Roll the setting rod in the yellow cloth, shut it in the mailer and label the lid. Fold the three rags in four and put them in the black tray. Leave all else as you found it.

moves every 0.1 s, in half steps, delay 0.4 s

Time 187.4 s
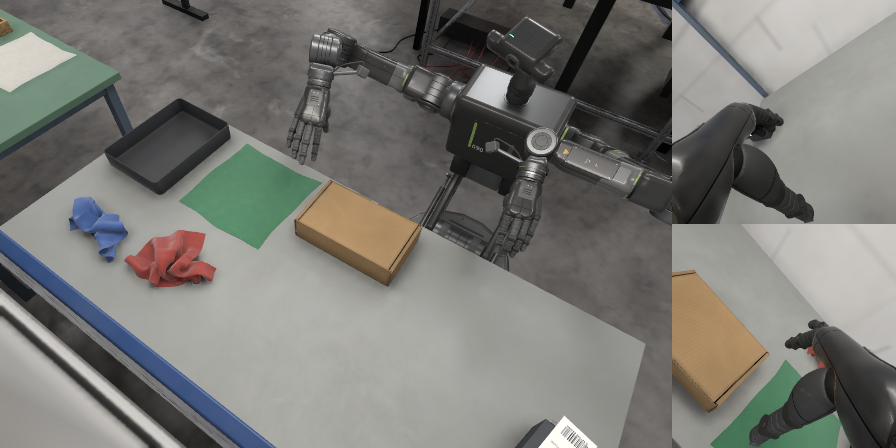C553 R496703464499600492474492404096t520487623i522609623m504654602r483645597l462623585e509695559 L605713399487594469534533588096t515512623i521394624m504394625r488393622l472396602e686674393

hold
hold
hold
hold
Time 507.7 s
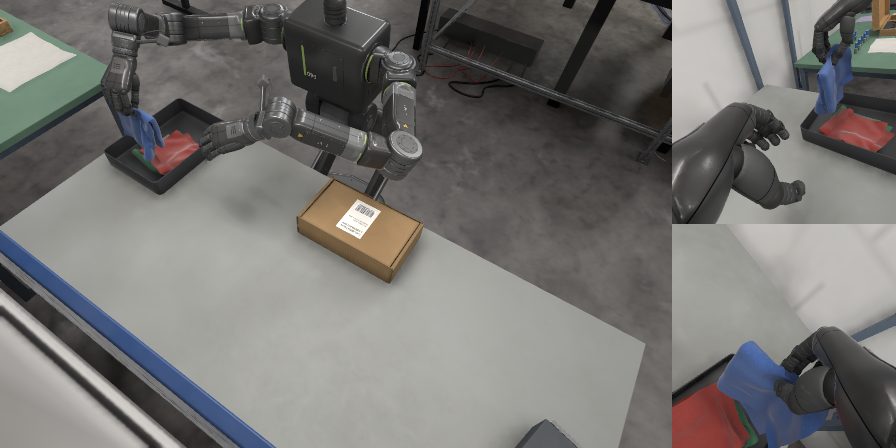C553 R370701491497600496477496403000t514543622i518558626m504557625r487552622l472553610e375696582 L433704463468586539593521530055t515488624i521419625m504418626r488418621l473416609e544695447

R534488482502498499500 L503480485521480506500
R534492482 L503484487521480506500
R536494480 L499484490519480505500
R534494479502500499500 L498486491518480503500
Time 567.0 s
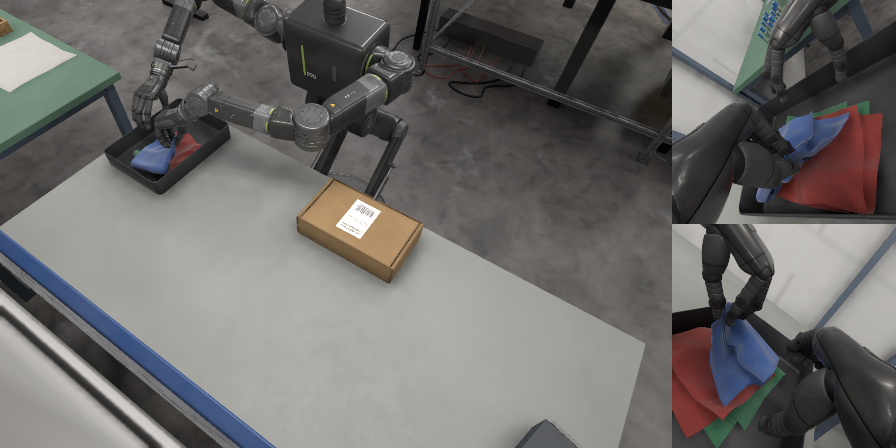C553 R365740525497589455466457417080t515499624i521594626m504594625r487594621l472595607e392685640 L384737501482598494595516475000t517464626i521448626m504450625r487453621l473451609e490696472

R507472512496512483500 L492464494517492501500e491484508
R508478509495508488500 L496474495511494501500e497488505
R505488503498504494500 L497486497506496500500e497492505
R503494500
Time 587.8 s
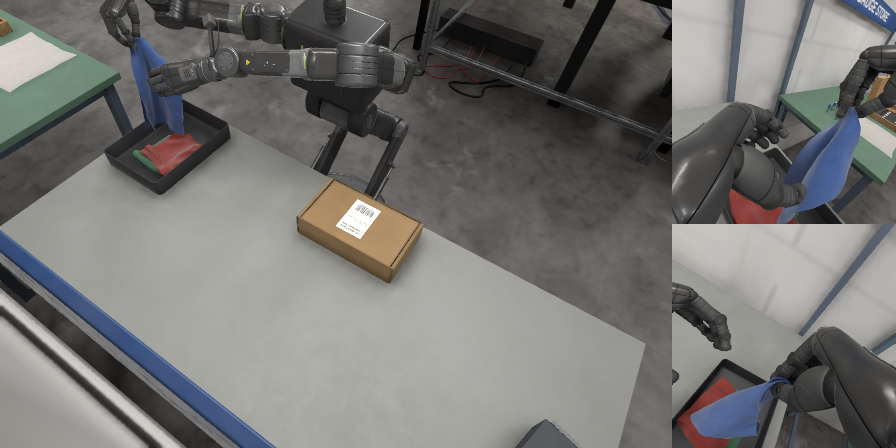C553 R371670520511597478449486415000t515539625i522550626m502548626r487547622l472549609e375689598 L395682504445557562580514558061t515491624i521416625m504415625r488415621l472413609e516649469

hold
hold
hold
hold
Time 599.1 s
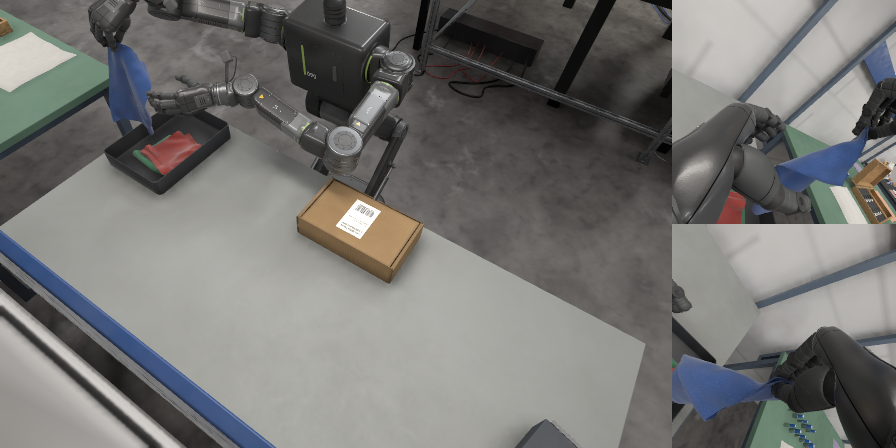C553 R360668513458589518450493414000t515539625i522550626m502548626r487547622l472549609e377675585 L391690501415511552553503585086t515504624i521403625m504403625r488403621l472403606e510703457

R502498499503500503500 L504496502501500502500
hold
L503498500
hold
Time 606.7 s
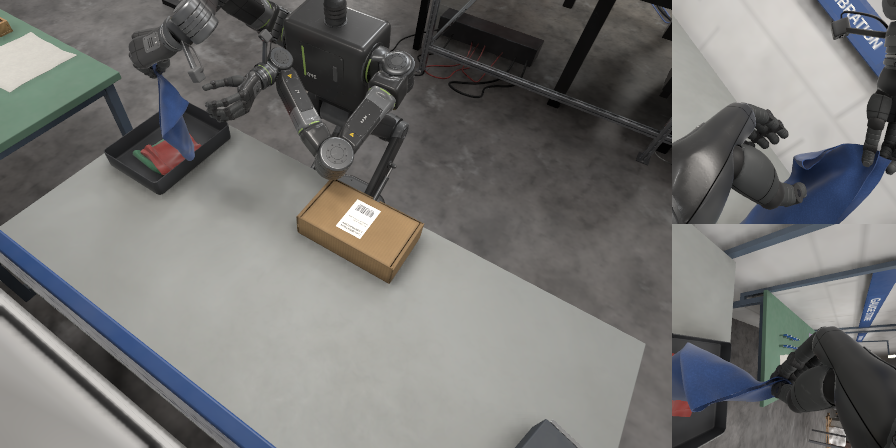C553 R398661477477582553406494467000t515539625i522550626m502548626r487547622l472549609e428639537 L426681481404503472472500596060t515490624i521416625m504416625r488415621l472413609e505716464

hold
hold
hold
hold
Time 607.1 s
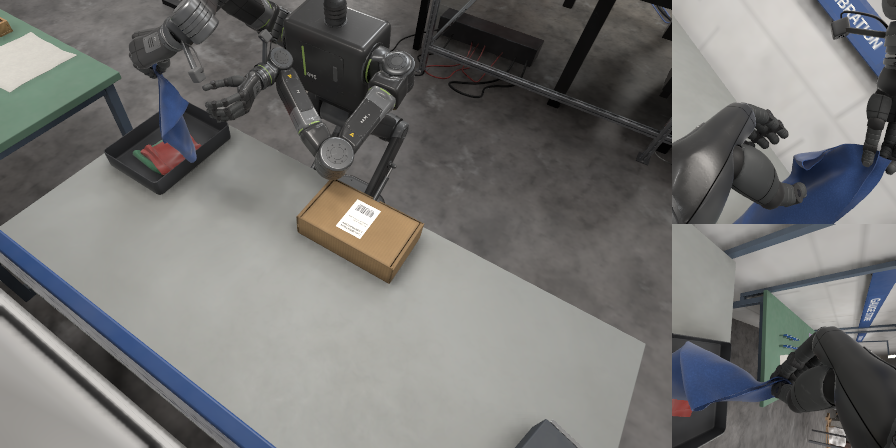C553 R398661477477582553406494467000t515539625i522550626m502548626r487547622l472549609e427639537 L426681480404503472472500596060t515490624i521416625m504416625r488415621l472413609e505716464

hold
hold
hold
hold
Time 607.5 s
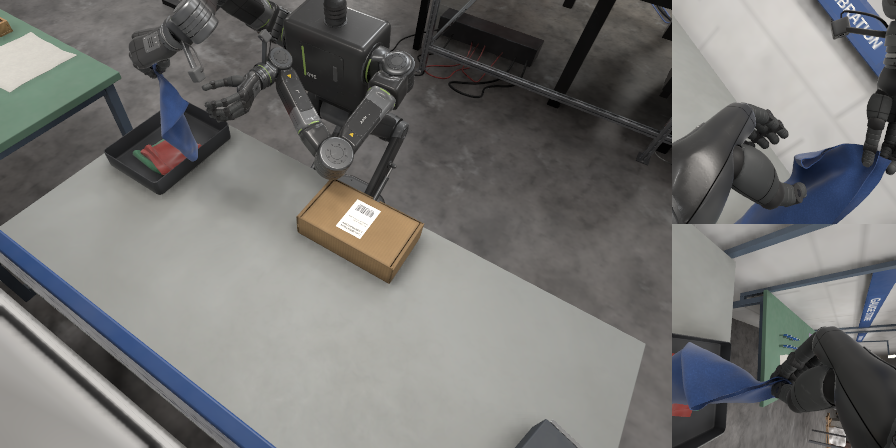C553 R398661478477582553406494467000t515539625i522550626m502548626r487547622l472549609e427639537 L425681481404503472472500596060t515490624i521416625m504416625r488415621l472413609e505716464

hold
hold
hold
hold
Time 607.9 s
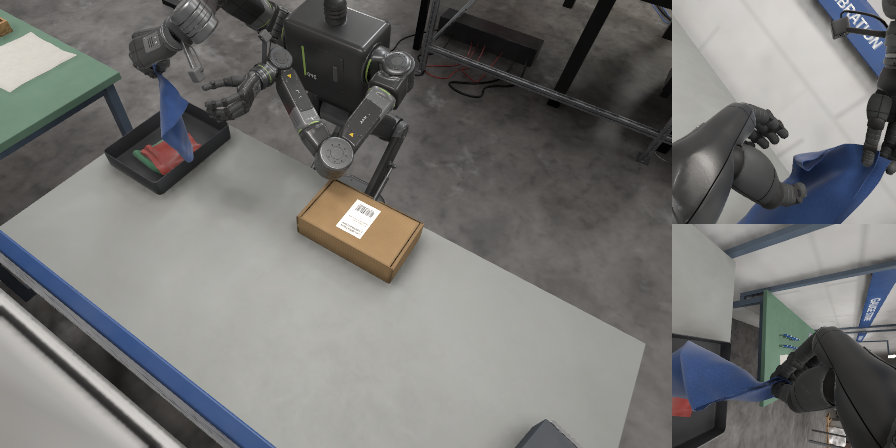C553 R398661478477582553406494467000t515539625i522550626m502548626r487547622l472549609e427639537 L425681481404503472472500596060t515490624i521416625m504416625r488415621l472413609e505716464

hold
hold
hold
hold
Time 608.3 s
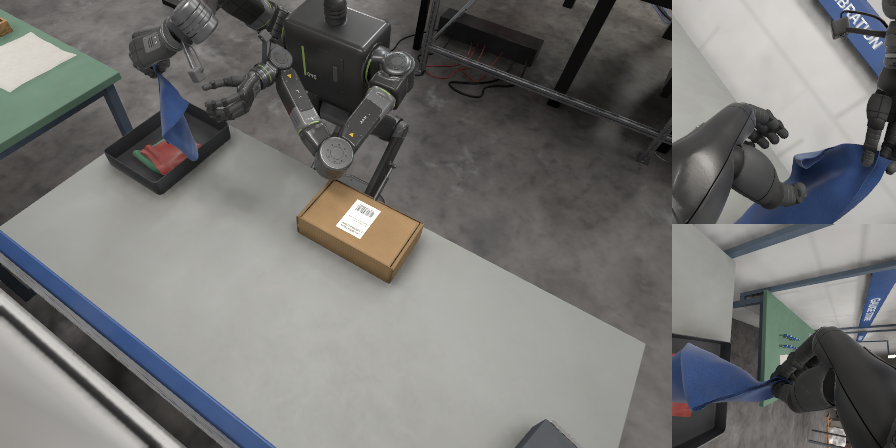C553 R398661478477582553406494467000t515539625i522550626m502548626r487547622l472549609e427639537 L425681481404503472472500596060t515490624i521416625m504416625r488415621l472413609e505716464

hold
hold
hold
hold
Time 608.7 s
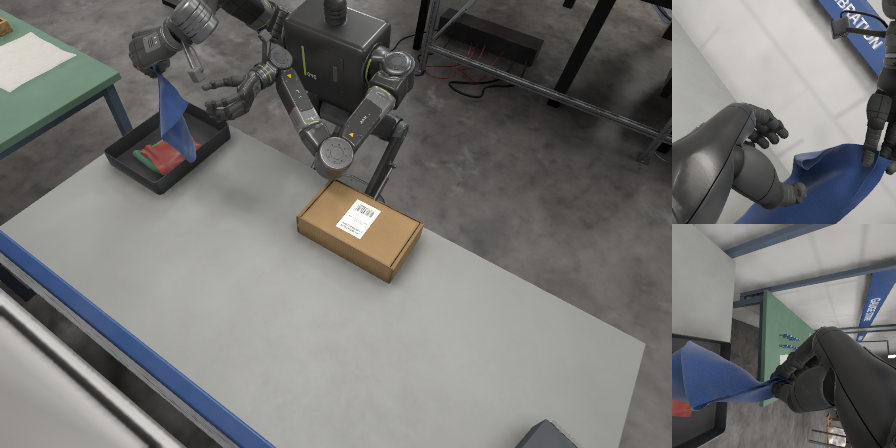C553 R398661478477582553406494467000t515539625i522550626m502548626r487547622l472549609e427639537 L425681481404503472472500596060t515490624i521416625m504416625r488415621l472413609e505716464

hold
hold
hold
hold
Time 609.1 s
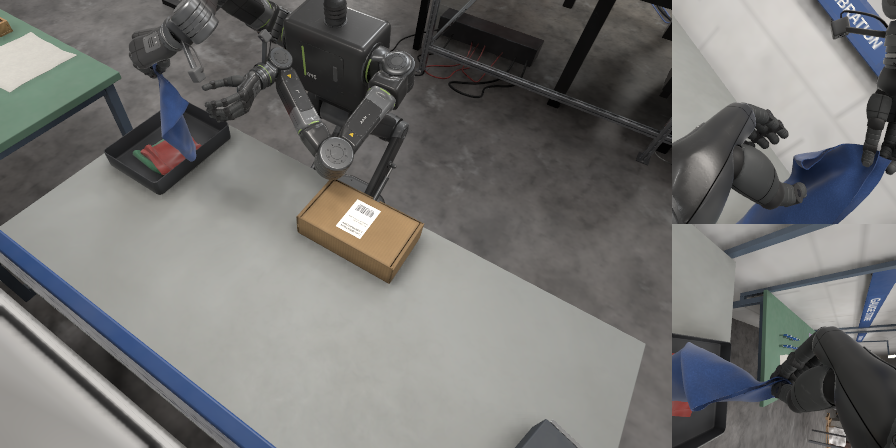C553 R398661478477582553406494467000t515539625i522550626m502548626r487547622l472549609e427639537 L425681481404503472472500596060t515490624i521416625m504416625r488415621l472413609e505716464

hold
hold
hold
hold
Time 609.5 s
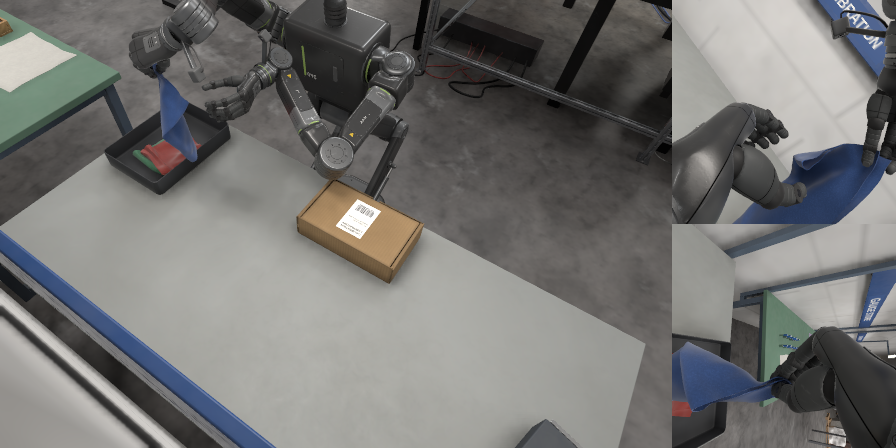C553 R398661478477582553406494467000t515539625i522550626m502548626r487547622l472549609e427639537 L425681481404503472472500596060t515490624i521416625m504416625r488415621l472413609e505716464

L495498497t500497500i500503500m500503500r500503500l500503500
L486498493t500491500i500505500m500505500r500505500l500509500
L475496489t500495500m500505500r500505500l500510500
L468496487t500496500i500505500m500505500r500505500l500504500
L464496486t500497500i500505500m500505500r500505500l500502500e491492505
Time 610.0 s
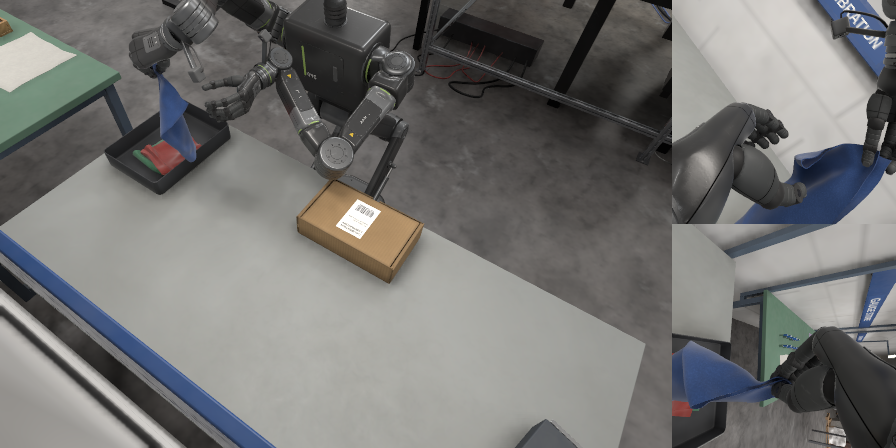C553 R398661478477582553406494467000t515539625i522550626m502548626r487547622l472549609e427639537 L425681481404503472472500596060t515490624i521416625m504416625r488415621l472413609e505716464

L464496486m500505500r500505500e493490504
L466496487t500497500i500502500m500501500e491492505
L467498489t500489498i500506499m500503499e490496506
L473498489t500499500i500501500m500501500
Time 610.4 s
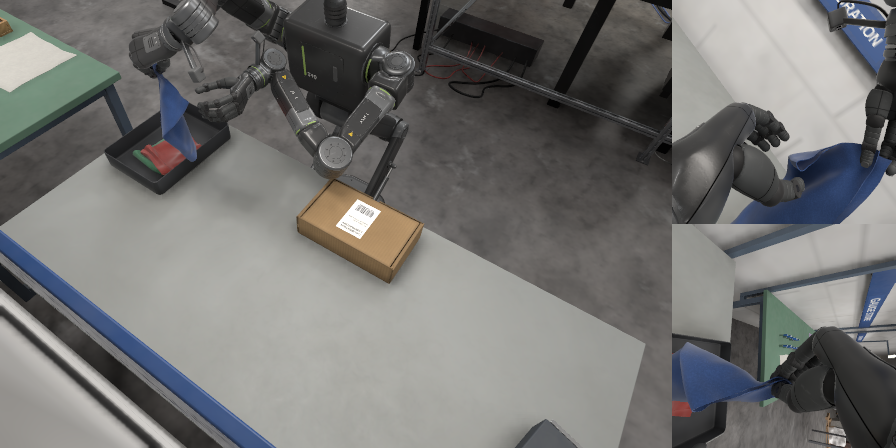C553 R398661478477582553406494467000t515539625i522550626m502548626r487547622l472549609e427639537 L420681478404503472472500596049t515485625i521421625m504421625r488420621l472422609e504716465

L479498491m500501500
hold
hold
hold
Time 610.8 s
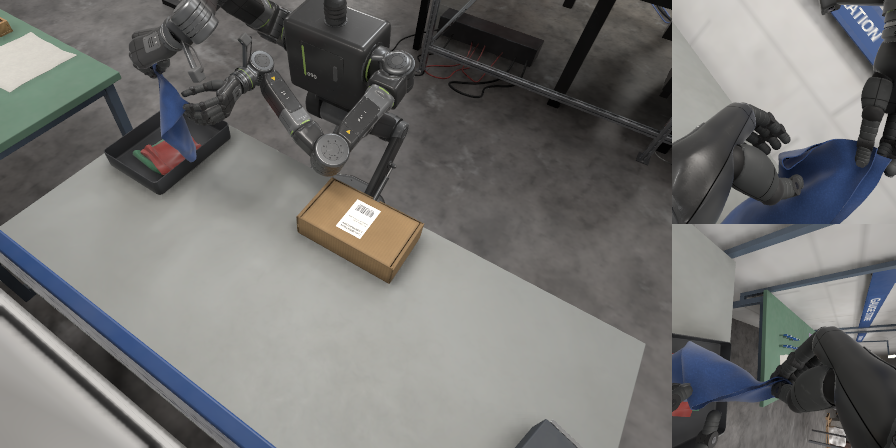C553 R398662478477582553406494467000t515539625i522550626m502548626r487547622l472549609e427639537 L413681475404503472472500596040t515480624i521426625m504425625r488425621l472422609e502714466

hold
hold
hold
Lt500497500i500503500m500502500r500503500l500502500
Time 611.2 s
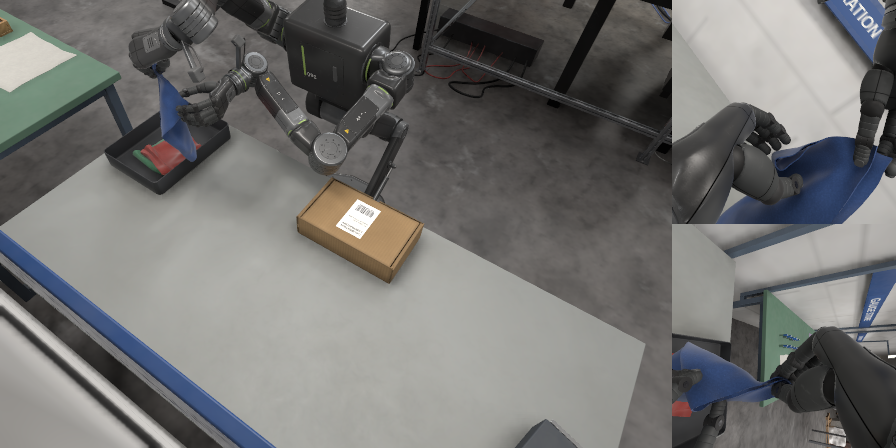C553 R398661478477582553406494467000t515539625i522550626m502548626r487547622l472549609e427639537 L410681474404503472472500596040t515481624i521426625m504426625r488425621l472422609e501714466

Lt500495500i500505500m500504500r500505500l500504500
Lt500495500m500504500
Lt500495500i500505500m500504500r500505500l501504500
Lt500496500i500505500m500504500r500505500l501505500
Lt500496500i500505500m500504500r500505500
Lt500495500i500505500m500504500r500505500l500505500
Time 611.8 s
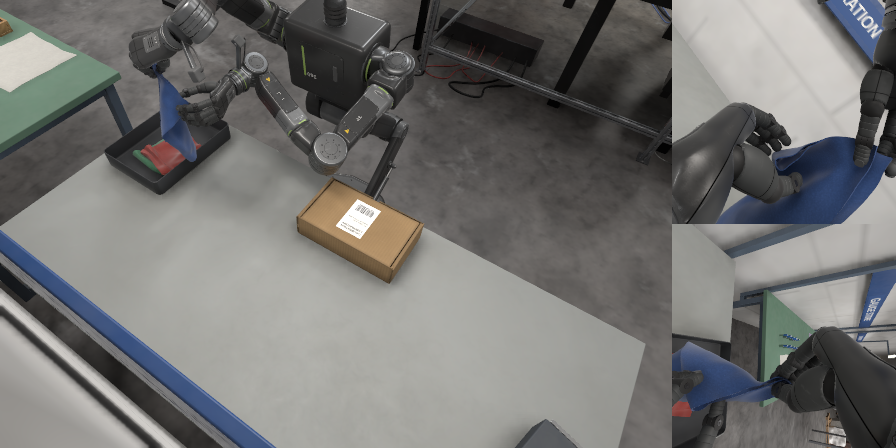C553 R398661478477582553406494467000t515539625i522550626m502548626r487547622l472549609e427639537 L410681474404503472472500596034t515478625i521429625m504429625r488429621l472425609e501714466

Lt500495500i500505500m500504500r500505500l500505500
Lt500495500i500505500m500504500r500505500l500505500
Lt500495500i500505500m500504500r500505500l500505500
Lt500495500i500505500m500504500r500505500l500506500
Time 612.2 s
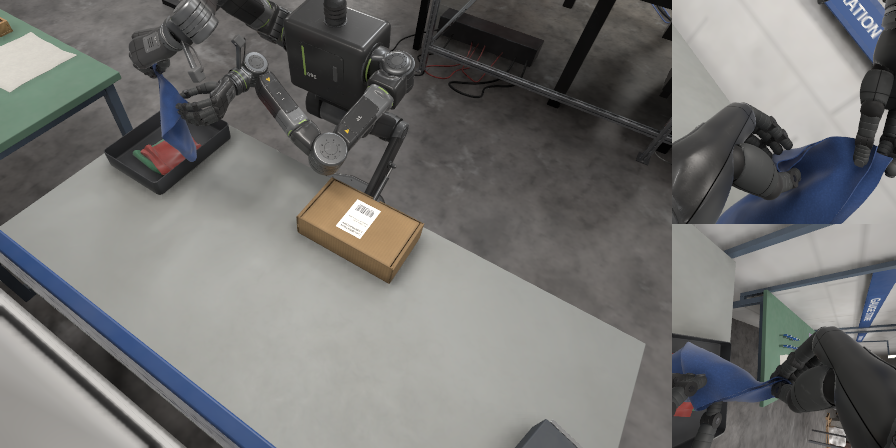C553 R398662478477582553406494467000t515539625i522550626m502548626r487547622l472549609e427639537 L410681474404503472472500596024t515473625i521435625m504433625r488434621l473430609e501714466

Lt500495500i500505500m500504500r500505500l500506500
Lt499495500i500506500m500504500r500505500l500506500
Lt499495500i500506500m500505500r500505500l500506500
Lt500495499i500506499m500505500r500505500l500506500
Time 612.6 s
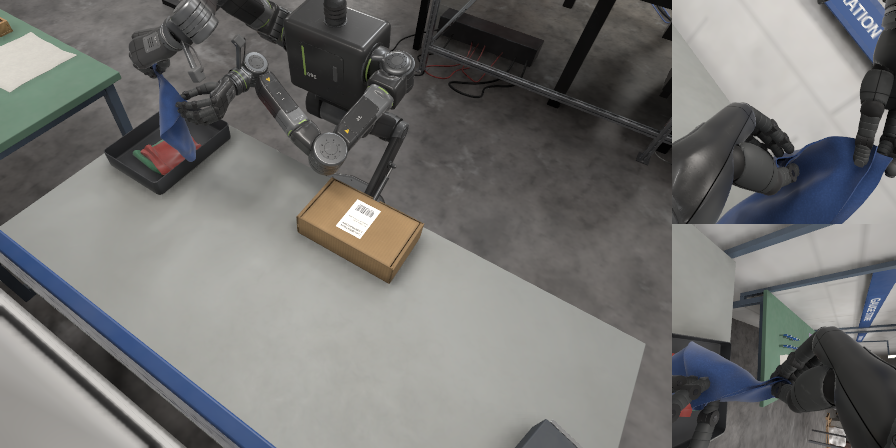C553 R398661478477582553406494467000t515539625i522550626m502548626r487547622l472549609e427639537 L410681474404503472472500596012t515467625i521441626m504438625r488440622l473436610e501714466

Lt500494499i500507498m500505500r500505500l500506500
Lt500493499m500505500r500505500l500506500
Lt500497499i500502499m500505500r500504500
Lm500506499
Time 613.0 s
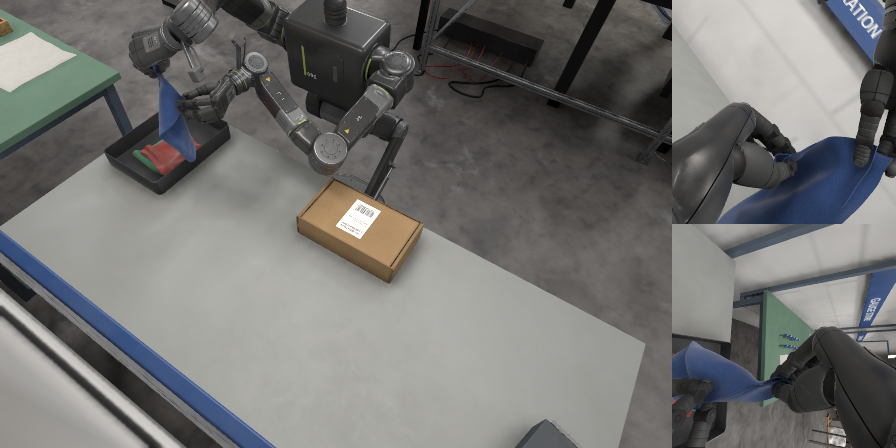C553 R398661478477582553406494467000t515539625i522550626m502548626r487547622l472549609e427639537 L410681474404503472472500596002t515462625i521447626m504443625r488446622l472444610e501714466

Lm500507499
Lt501489497i500505498m500503498
Lt502476492i499511496m501505497
Lt504466485i498517493m501507495
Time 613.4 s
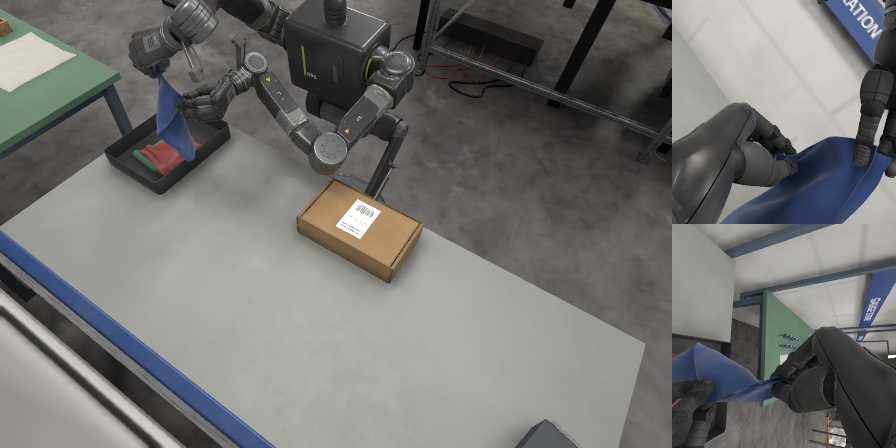C553 R398661478477582553406494467000t515539625i522550626m502548626r487547622l472549609e427639537 L410681474404503472472500596000t515462625i521447626m504447626r488452622l472450610e501714466

Lt504465482i498519491m501509494
Lt504465482
Li495519491m501509495
Lt504467483
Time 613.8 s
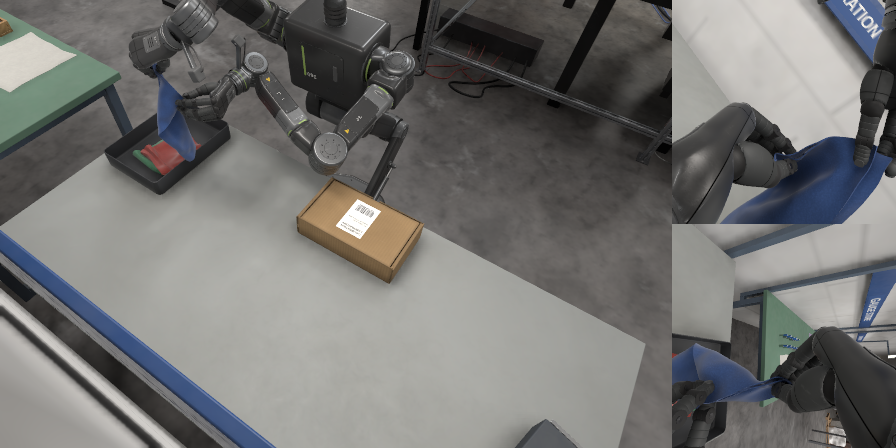C553 R398661478477582553406494467000t515539625i522550626m502548626r487547622l472549609e427639537 L410681474404503472472500596000t515461625i522447626m504448626r488453622l472451610e501714466

hold
hold
hold
hold
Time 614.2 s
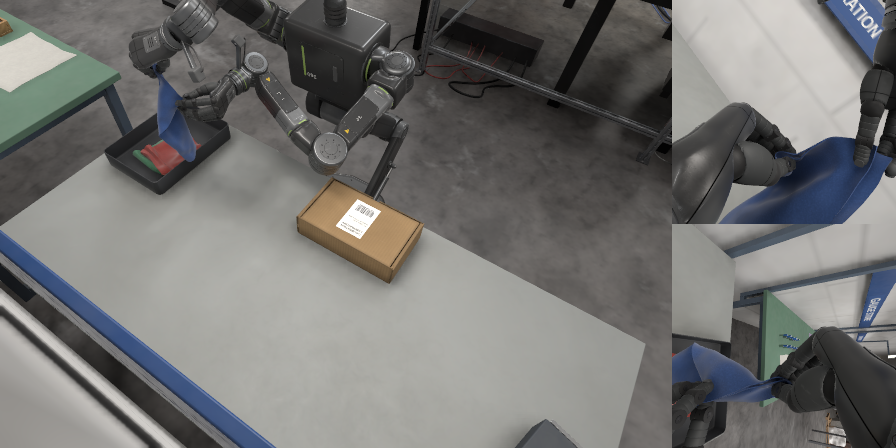C553 R398661478477582553406494467000t515539625i522550626m502548626r487547622l472549609e427639537 L410681474404503472472500596000t514459624i520446626m503449625r488453622l472451610e501714466

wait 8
R500498506497498497500 L501494502499504496500
R498498510495494494500 L503492503496508493500
R493496516491490492500 L503486503495512488500
R491498521489486491500 L502486506496516485500
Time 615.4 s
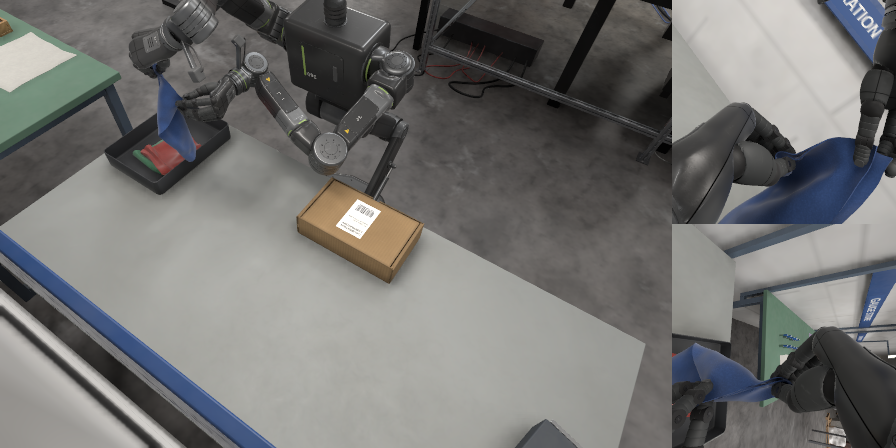C553 R398661478477582553406494467000t515539625i522550626m502548626r487547622l472549609e427639537 L410681474404503472472500596000t514458624i520446626m503449625r488453622l472451610e501714466

R489498525488484489500 L499484508496520483500
R489498525487486488500 L499486508496520483500e517478483
R489498525485486489500 L499484508494520484500e516474484
R489498525487484488500 L499484511494518484500
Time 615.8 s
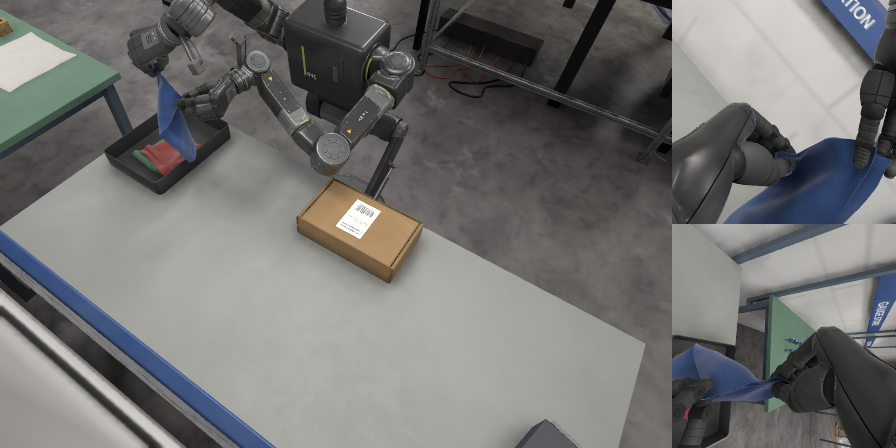C553 R397662479478585548407497462000t515539625i522550626m502548626r487547622l472549609e424637541 L410679474403509478479504598000t514458624i520446626m503449625r488453622l472451610e502713465

R488500526487484488500 L497486513496518483500
R486500527488486489500 L497486515496520483500
R488500529488486489500 L497488515495520481500
R489500527487486488500 L496488514493520482500
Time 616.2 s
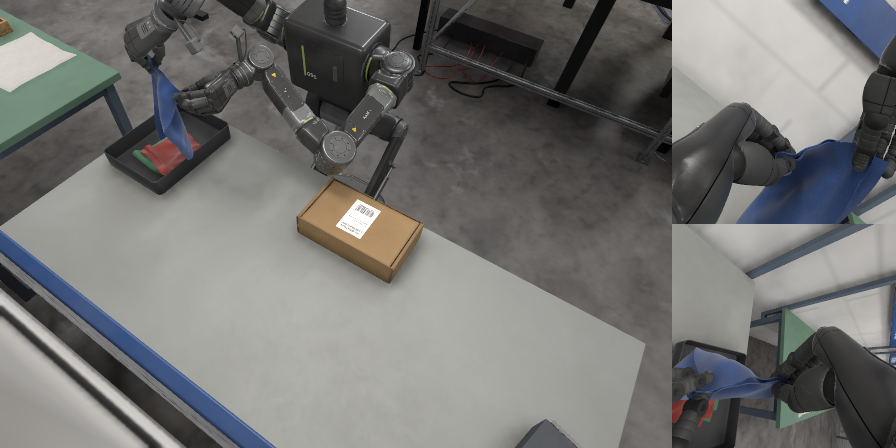C553 R394662484480591537412500452000t515539625i522550626m502548626r487547622l472549609e415635552 L409677476402520492493509599000t514458624i520446626m503449625r488453622l472451610e505709461

R488500529487486488500 L496488514494520484500
R486502530488484489500 L497490515494518484500
R486502530488484489500e468516555 L496492517494518484500e503472495
R488502529488486489500 L494494518496518483500
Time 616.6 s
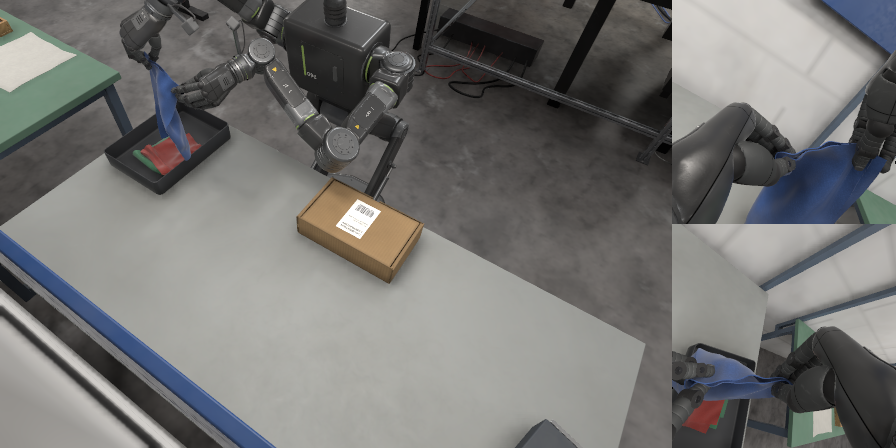C553 R391663489484595527418503443000t515539625i522550626m502548626r487547622l472549609e406636563 L408675480406533504509512599000t514458624i520446626m503449625r488453622l472451610e507704460

R487502532489488491500 L494494518496520483500
R487504532489488491500 L495494519496520483500
R486504533492490491500 L494494521494518484500
R486504533494490492500 L491496523494518484500
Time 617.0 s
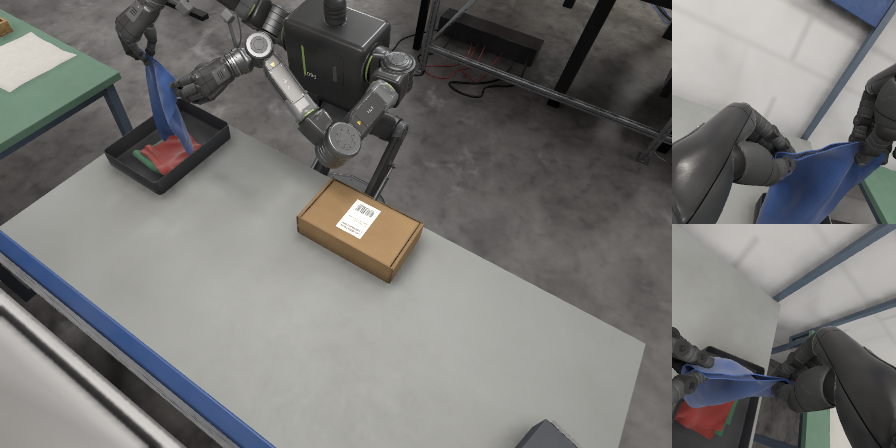C553 R388664494490598517425504434000t515539625i522550626m502548626r487547622l472549609e398639575 L406675483412544515523514596000t514459624i520446626m503449625r488453622l472451610e507699459

R486506536492490494500 L491496526496520483500
R484508537491490492500 L491496526496520483500
R484508540491490492500 L489494527494518484500
R484508540491490492500 L488496529494518484500
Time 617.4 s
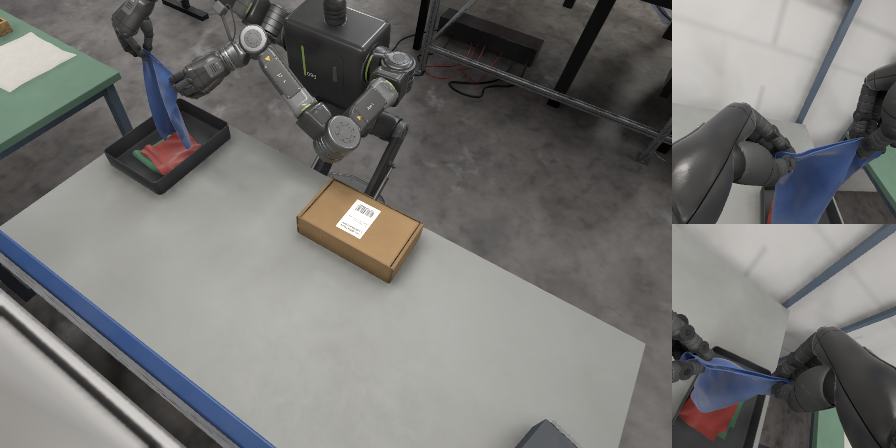C553 R384665501495599510431504428000t515539625i522550626m502548626r487547622l472549609e392644585 L405674488421555525538513592000t514459624i520446626m503449625r488453622l472451610e506695459

R484510540494490492500 L487496532496518483500
R482512541494490492500 L486496533495518481500e486456517
R482512541492490494500 L486496533493518482500e489446517
R482512544491490492500 L486496536494518484500e488446520
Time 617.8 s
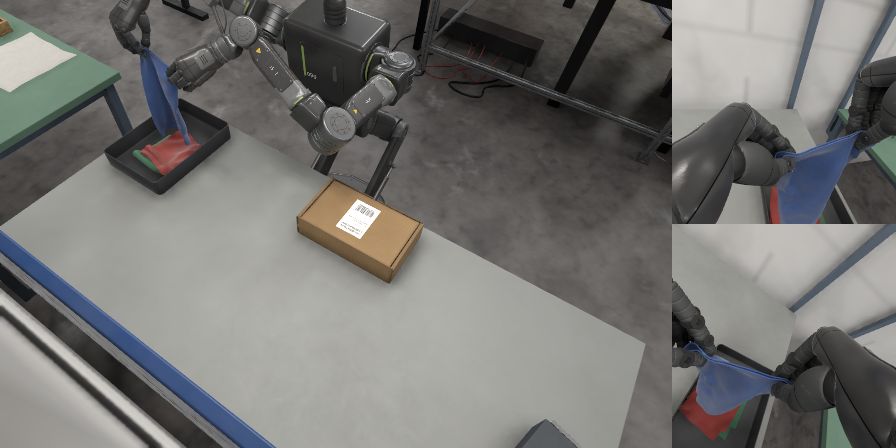C553 R381668508500600503437503422000t515539625i522550626m502548626r487547622l472549609e387651595 L402674494432566533552511585000t514458624i520446626m503449625r488453622l472451610e503690462

R482512544492490491500 L484498537496520483500e485448526
R482512544494490492500 L484496534494518484500e483448530
R484512537495492494500 L488496529496514485500e486460527
R489508527496494495500 L492496522497510490500e487472522
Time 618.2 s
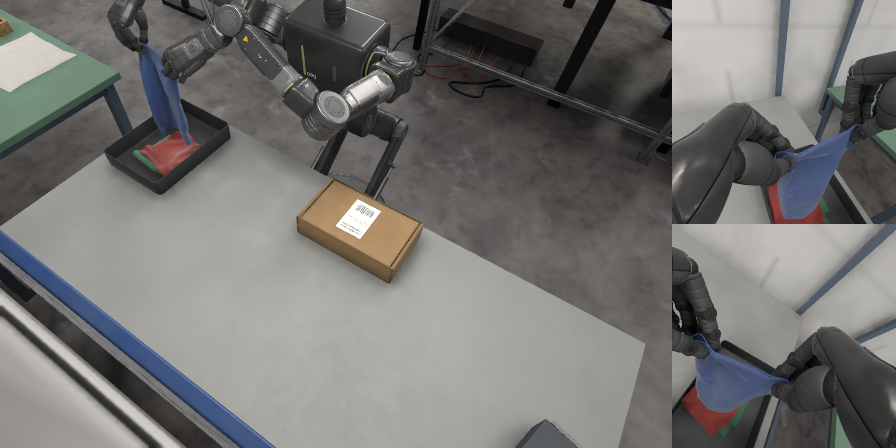C553 R377671516505600498443501418000t515539625i522550626m502548626r487547622l472549609e384659604 L398674502446575539564506577000t514458624i520446626m503449625r488453622l472451610e499682465

R494502515497498497500 Le495484512
L504498499
L506498495500500500500
L505498496
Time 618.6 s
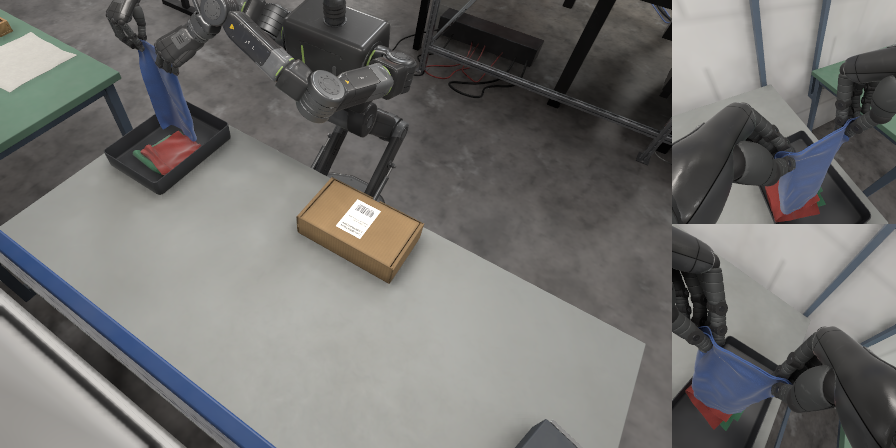C553 R374674524511599493448500414000t515539625i522550626m502548626r487547622l472549609e383667613 L395674509460581542573501568000t514458624i520445626m503449625r488453622l472451610e496672471

hold
R500498503
hold
hold
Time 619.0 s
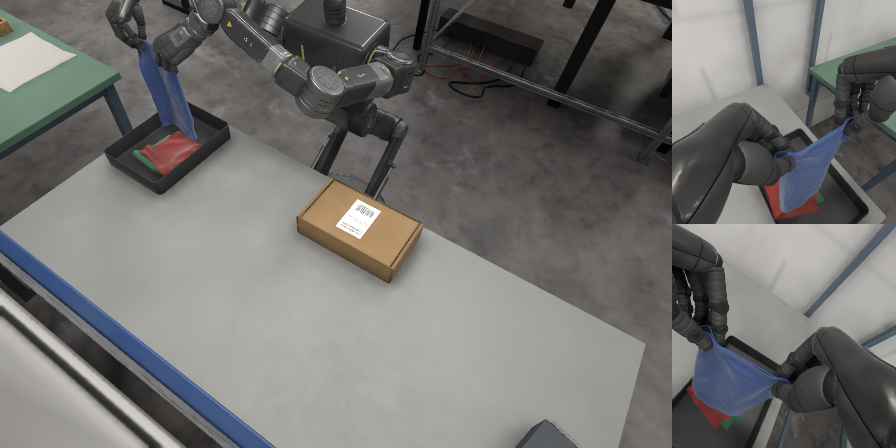C553 R373674524512599493449500414000t515539625i522550626m502548626r487547622l472549609e382669615 L395674510461582543574500567000t514458624i520445627m503449625r488453622l472451610e496670472

hold
hold
hold
hold
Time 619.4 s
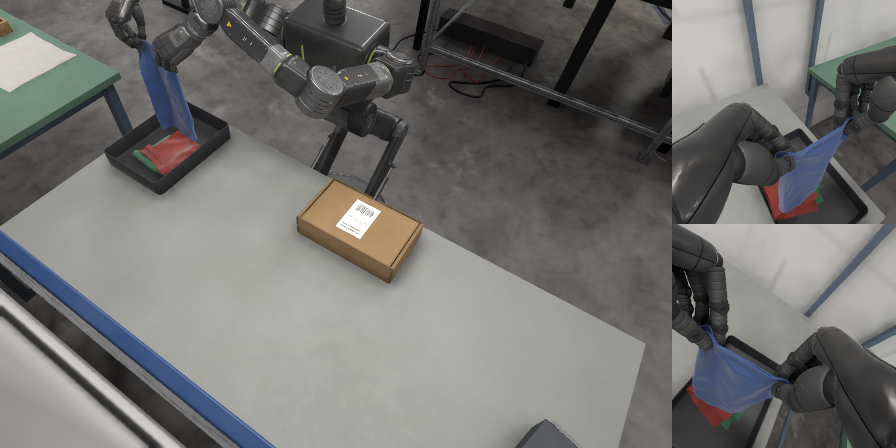C553 R373674525512599492449500414000t515539625i522550626m502548626r487547622l472549609e382669615 L394674510461582543575500567000t514458624i520445627m503449625r488453622l472451610e496670472

hold
hold
hold
hold
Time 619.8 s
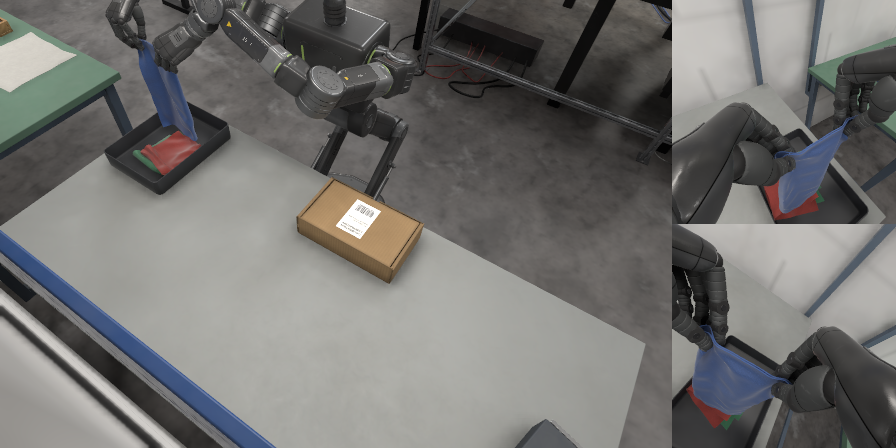C553 R373674525512599493449500414000t515539625i522550626m502548626r487547622l472549609e382669615 L395674510461582543575500567000t514458624i520445627m503449625r488453622l472451610e496670472

hold
hold
hold
hold
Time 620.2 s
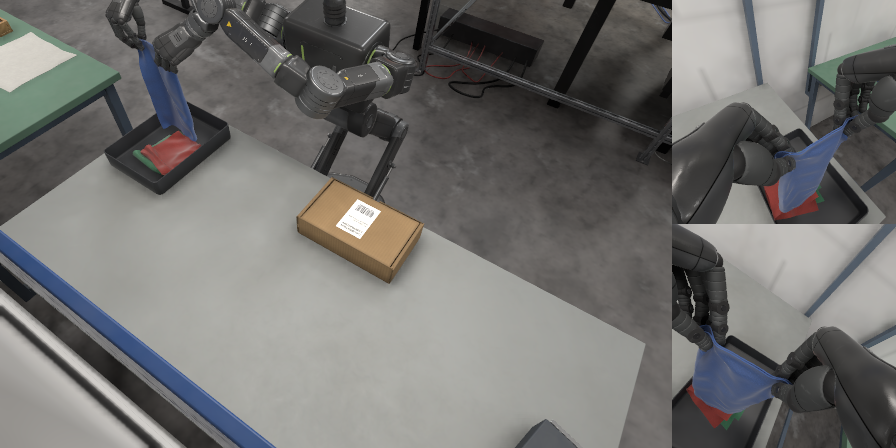C553 R373674525512599493449500414000t515539625i522550626m502548626r487547622l472549609e382669615 L395674510461582543575500567000t514458624i520445627m503449625r488453622l472451610e496670472

hold
hold
hold
hold
R501506502 L503508497
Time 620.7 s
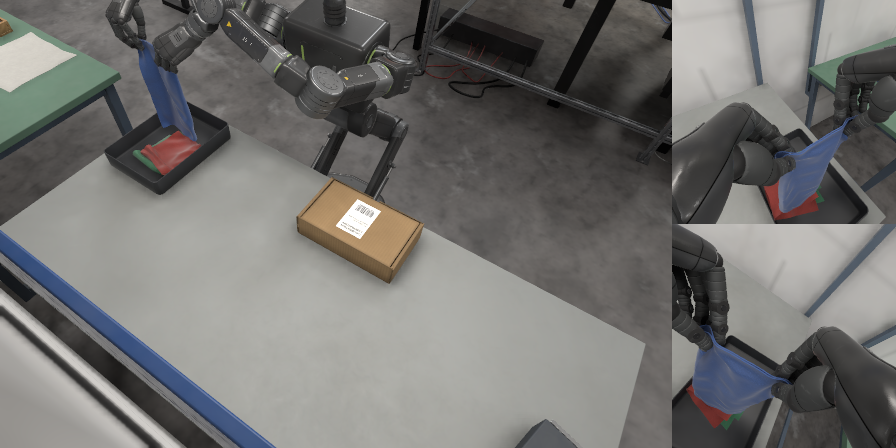C553 R373674525512599493449500414000t515539625i522550626m502548626r487547622l472549609e382669615 L395674510461582543575500567000t514458624i520445627m503449625r488453622l472451610e496670472

R503518500 L502520499e505500496
R502532499 L502532499e508496494
R500538497 L500538497e512490493
R499542496 L498544494e511498491
R497542490 L495542488e510492494
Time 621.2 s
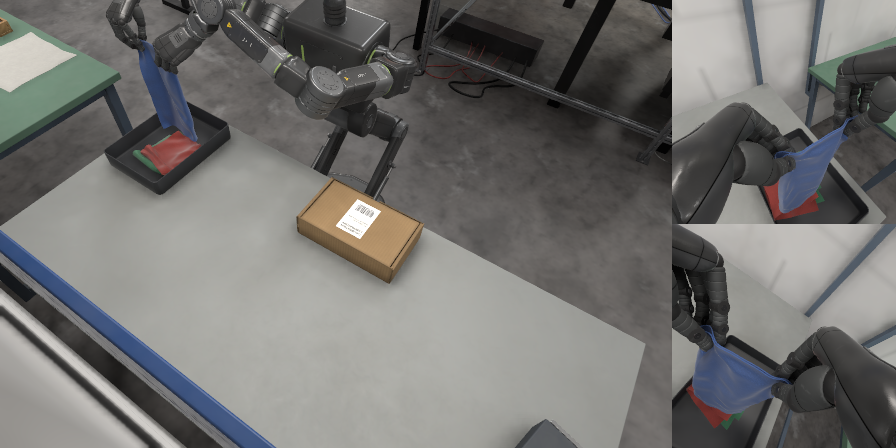C553 R373675525512599493449500414000t515539625i522550626m502548626r487547622l472549609e382669615 L394675510461582543574500567000t514458624i520445626m503449625r488453622l472451610e495670472

R489532481 L490532479e506494498
R483522470 L484522469e503488503
R478514464e496488480 L479514463e499490508
R476508462 L478508461e498484510
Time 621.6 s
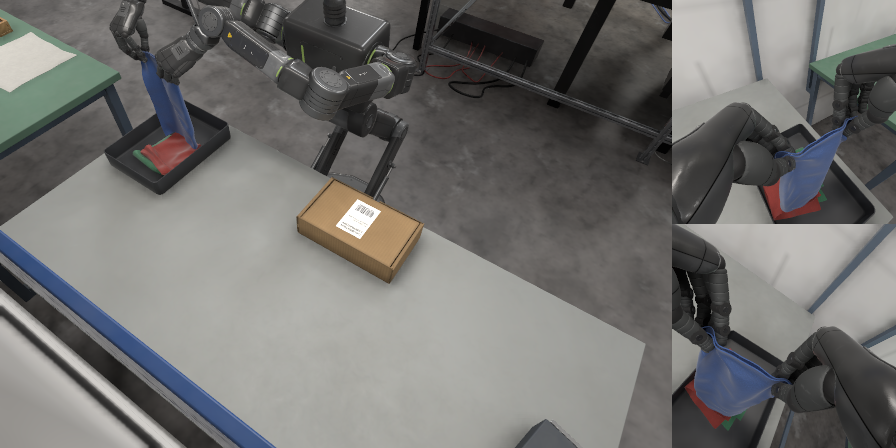C553 R373684524512599493449500414000t515539625i522550626m502548626r487547622l472549609e382673617 L393684510461582543574500567000t514458624i520445626m503449625r488453622l472451610e498669470

R478506464 L478510464e493490511
R479510466 L479510463e489502509
R478512464 L479512463
R478516464 L479516463
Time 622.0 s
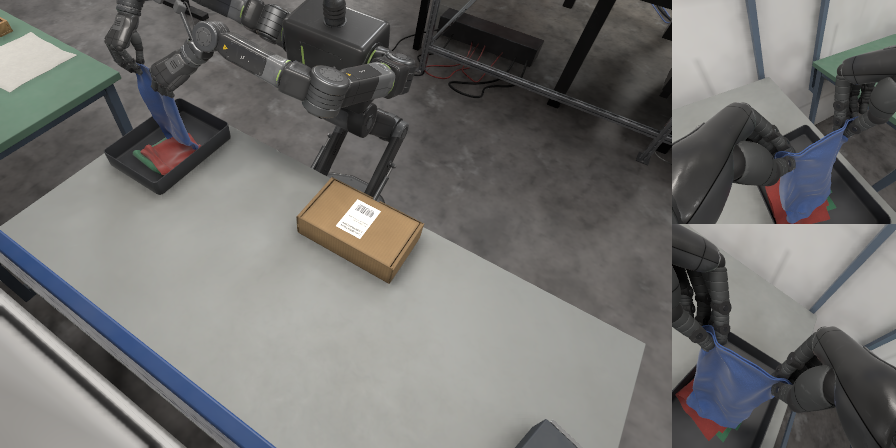C553 R368689517512599493449500414000t515539625i522550626m502548626r487547622l472549609e381673614 L389689503461582543574500567000t514458624i520445626m503449625r488453622l472451610e499667470

R479518466 L479518466
R480520467498500501500 L481520469498500501500
R481522469497500503500 L481522469497500503500
R483522470495500504500 L483524467
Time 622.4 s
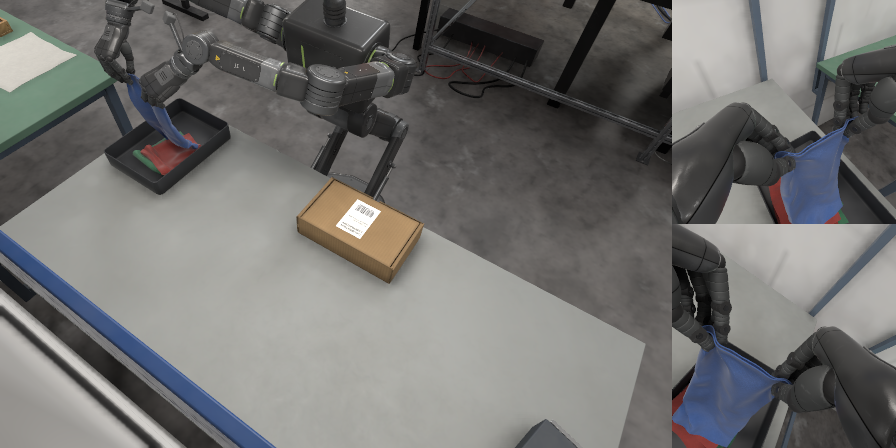C553 R363692510512599493449500414000t515539625i522550626m502548626r487547622l472549609e380670608 L384692495462582543574500567000t514458624i520445626m503449625r488453622l472451610e498667472

R481526471495500504500 L483528470497500505500
R482528473495500504500 L484528472497498505500
R484530474495500504500 L487530472495498504500
R485532476493500504500e497506490 L487532475494500505500
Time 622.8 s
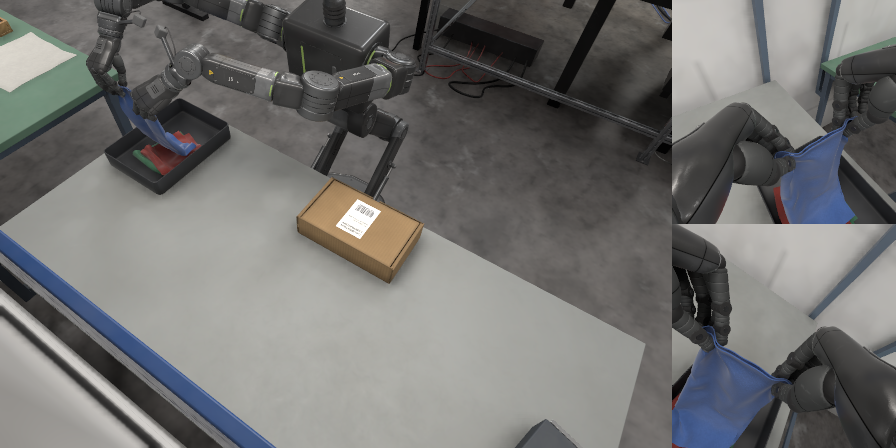C553 R358697502511599492449499414000t515539625i522550626m502548626r487547622l472549609e379670602 L379697488461582542574501567000t514458624i520445626m503449625r488453622l472451610e494672472

R488534479493500504500 L489536478495500507500
R491534484493500504500 L491538484495500507500
R495538488494500505500 L497540487495500507500
R498540494491502505500 L499540493495500507500
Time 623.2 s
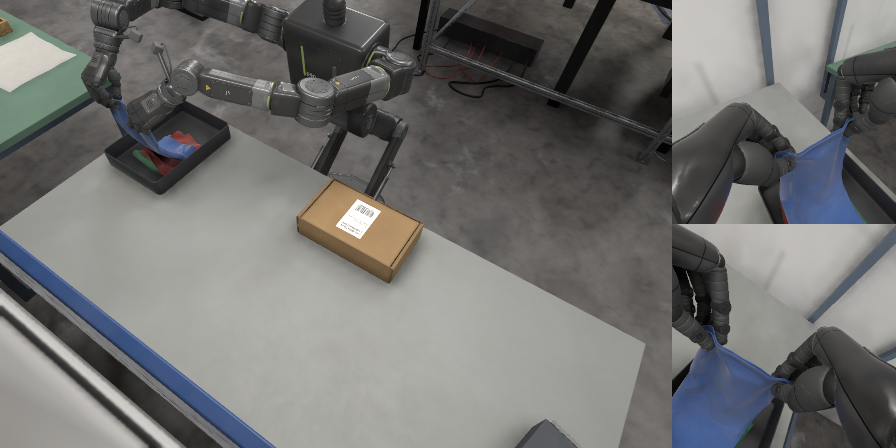C553 R354703496509599489449495414000t515539625i522550626m502548626r487547622l472549609e378672598 L375703482459582540574505567000t514458624i520445626m503449625r488453622l472451610e492677473

R499534498493500504500 L502532496495500507500
R501524502495500504500 L503524500495500504500
R503512500497500503500 L503512500
hold
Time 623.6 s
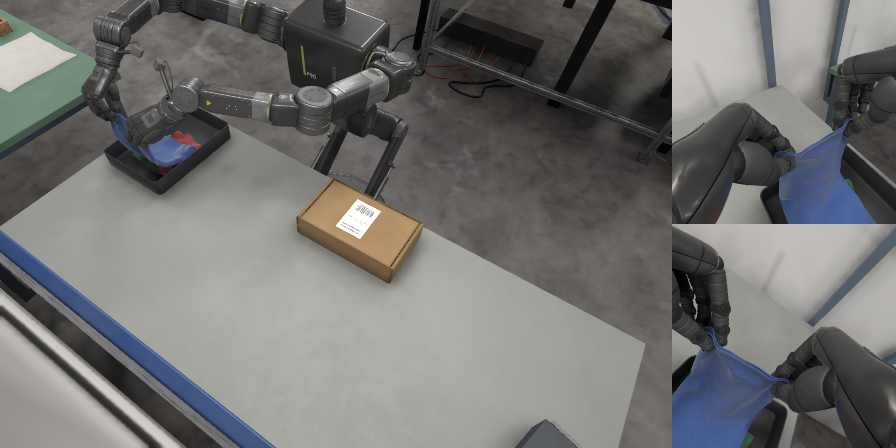C553 R352711493506599484449490414000t515539625i522550626m502548626r487547622l472549609e377674598 L373712478455581537574511567000t514458624i520445626m503449625r488453622l472451610e492683472

hold
hold
hold
L506496500
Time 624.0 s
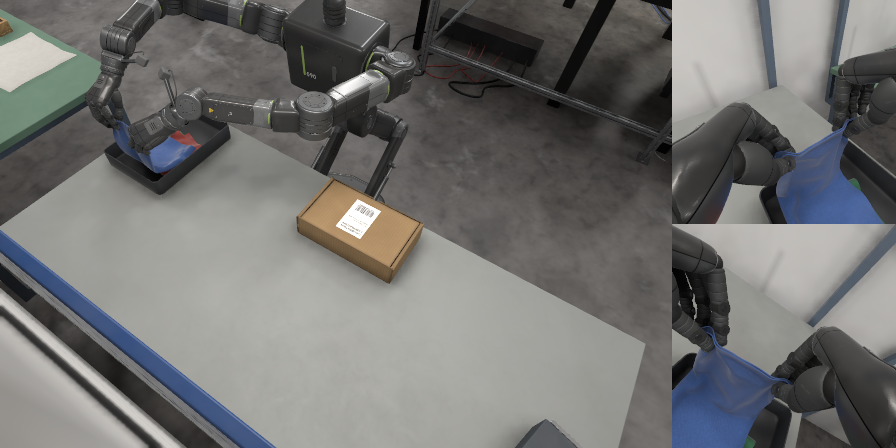C553 R351716492505598481449486415000t515539625i522550626m502548626r487547622l472549609e377677599 L372717478453581535574514566000t514458624i520445626m503449625r488453622l472451610e492686471

R503496500 L507496499
hold
L504496499
hold
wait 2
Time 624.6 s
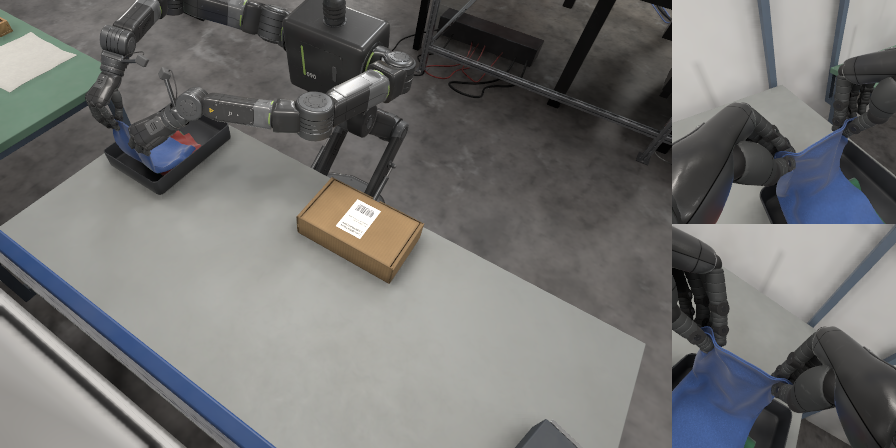C553 R352716492505598481449486415000t515539625i522550626m502548626r487547622l472549609e377677599 L372717478453581535574514566000t514458624i520445626m503449625r488453622l472451610e493686471

R506502508 L508502506498500501500
R512506514498500501500 L513508512498500504500
R516512523495500504500 L521512522497500505500
R522514529494500505500 L524514529497500505500
R525514533494500502500 L525514533495500504500
R527512535494500502500 L525512533495500504500
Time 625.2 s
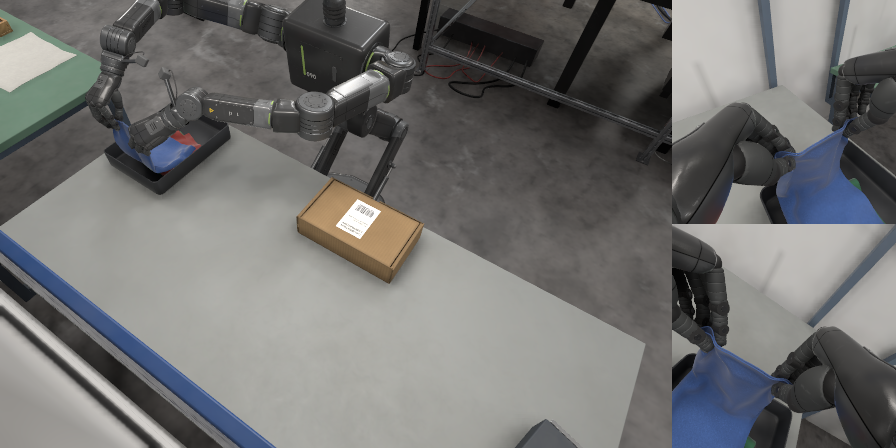C553 R352717493505598481449486415000t515539625i522550626m502548626r487547622l472549609e377677600 L373717478453581535574514566000t514458624i520445626m503449625r488453622l472451610e493686470

R525512536494500502500 L527512532495500504500
R524512535495500504500 L527512532497500505500
R524514532495500504500 L526514531497500505500e508530491
R524516532495500504500 L526516531497500505500e506534492
